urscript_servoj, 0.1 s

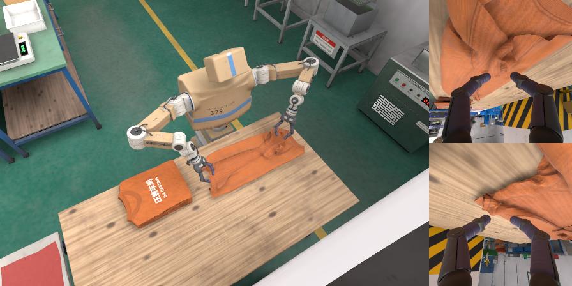R joints 114 66 -107 134 -56 -10 28, 406 -258 892, 46 33 -83, -61 79 -2, 35, tips 0 -26 146, 0 25 146. L joints 117 71 -106 135 -58 5 11, 360 253 901, 29 -43 -85, 83 55 0, 36, tips 0 26 146, 0 -26 147. Torso joints 402. Base. Camera 966 -543 2178, -49 26 -83, 46 89 1
servoj([1.9980, 1.1494, -1.8762, 2.3315, -0.9770, -0.1762, 0.4839]) # right
rq_move(184) # right
set_thumb([0.000, -0.026, 0.146]) # right
set_index([0.000, 0.025, 0.146]) # right
servoj([2.0470, 1.2331, -1.8461, 2.3488, -1.0134, 0.0938, 0.1890]) # left
rq_move(183) # left
set_thumb([0.000, 0.026, 0.146]) # left
set_index([0.000, -0.026, 0.147]) # left
set_torso([0.402])
set_base([0.000, 0.000, 0.0000])

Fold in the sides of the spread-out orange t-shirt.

servoj([2.0425, 1.1548, -1.8515, 2.2825, -1.0293, -0.0010, 0.3399]) # right
rq_move(183) # right
set_thumb([0.000, -0.027, 0.146]) # right
servoj([2.0806, 1.2201, -1.8291, 2.2945, -1.0628, 0.1991, 0.0923]) # left
